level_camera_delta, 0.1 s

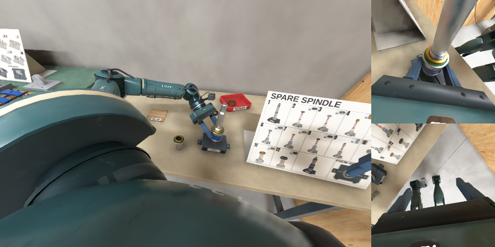R 365 230 57, 0 100 0, 69 0 -72, 110. L 128 418 353, 53 57 -63, -77 1 -64, 51. Base. Head 46 46. Camera 505, 0 72 69, 100 0 0

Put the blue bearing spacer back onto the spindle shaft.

R500500500 L499503500500500500518 B500500500
